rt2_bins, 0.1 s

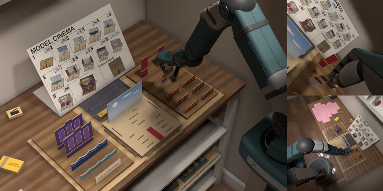R -47 -592 159, -20 -17 -96, 4 -99 16, 0, tips 15 41 124, 16 54 125, 7 44 64. Base. Camera 869 313 1380, -45 -51 -73, -75 66 0

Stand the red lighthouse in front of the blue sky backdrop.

0 128 129 126 128 129 127 254 128 128 128 128 128 128 128 128 128 128 128 128
